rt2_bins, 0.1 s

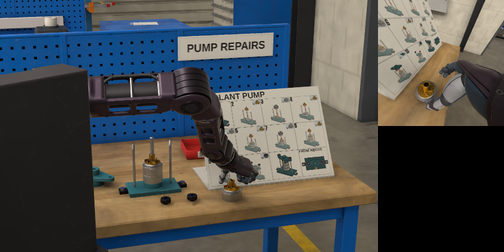R -22 -698 73, 43 -25 -87, -51 -86 0, 70, tips 13 -2 104, 20 81 106, 5 80 105, -9 34 55, -18 33 50. Base. Camera -1015 493 712, 67 -68 -30, -71 -70 0

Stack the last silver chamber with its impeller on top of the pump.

0 131 126 122 128 128 128 33 128 128 128 128 128 128 128 128 128 128 128 128 128 128 128 128 128 128
